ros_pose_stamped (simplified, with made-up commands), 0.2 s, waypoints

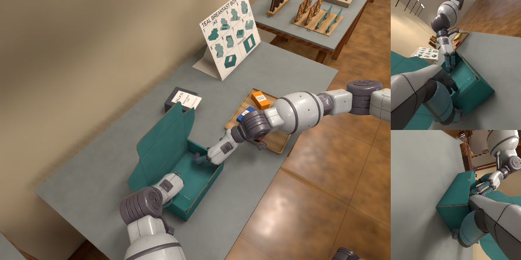R 754 75 26, 67 8 -74, -10 99 1, 4, tips 21 49 151, 29 72 153, 6 74 153. L 719 298 57, 27 -3 -96, -14 99 -7, 53, tips 21 -22 153, 30 -95 155, 6 -97 154. Base. Camera 375 533 942, 42 -45 -79, -73 -68 1
right_pose: {position: {x: 0.7540, y: 0.0748, z: 0.0256}, orientation: {x: -0.046, y: 0.931, z: 0.024, w: 0.362}}
right_gripper: {position: 0.0037}
right_thumb: {thumb_x: 0.0208, thumb_y: 0.0485, thumb_z: 0.1506}
right_index: {index_x: 0.0295, index_y: 0.0716, index_z: 0.1531}
right_middle: {middle_x: 0.0056, middle_y: 0.0736, middle_z: 0.1534}
left_pose: {position: {x: 0.7194, y: 0.2983, z: 0.0573}, orientation: {x: -0.075, y: 0.987, z: -0.023, w: 0.137}}
left_gripper: {position: 0.0534}
left_thumb: {thumb_x: 0.0214, thumb_y: -0.0222, thumb_z: 0.1529}
left_index: {index_x: 0.0297, index_y: -0.0950, index_z: 0.1545}
left_middle: {middle_x: 0.0059, middle_y: -0.0971, middle_z: 0.1543}
base: {forward: 0.0000, left: 0.0000, turn_left: 0.000}

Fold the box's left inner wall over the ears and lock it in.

right_pose: {position: {x: 0.7552, y: 0.0752, z: 0.0163}, orientation: {x: -0.048, y: 0.932, z: 0.021, w: 0.358}}
right_gripper: {position: 0.0000}
right_thumb: {thumb_x: 0.0244, thumb_y: 0.0719, thumb_z: 0.1411}
right_index: {index_x: 0.0294, index_y: 0.0556, index_z: 0.1464}
right_middle: {middle_x: 0.0062, middle_y: 0.0650, middle_z: 0.1494}
left_pose: {position: {x: 0.7224, y: 0.3017, z: 0.0471}, orientation: {x: -0.068, y: 0.991, z: 0.028, w: 0.115}}
left_gripper: {position: 0.0467}
left_thumb: {thumb_x: 0.0213, thumb_y: -0.0262, thumb_z: 0.1529}
left_index: {index_x: 0.0297, index_y: -0.0919, index_z: 0.1546}
left_middle: {middle_x: 0.0059, middle_y: -0.0945, middle_z: 0.1543}
base: {forward: 0.0000, left: -0.0002, turn_left: -0.001}
